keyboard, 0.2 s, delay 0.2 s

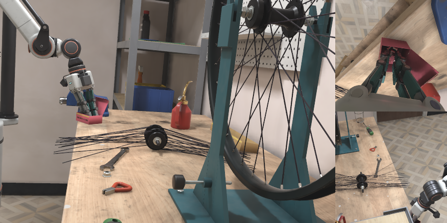R -273 243 1331, 35 93 -6, 65 -19 74, 15. Camera 275, 1 15 99, 100 -10 0

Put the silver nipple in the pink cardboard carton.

> a1 r11
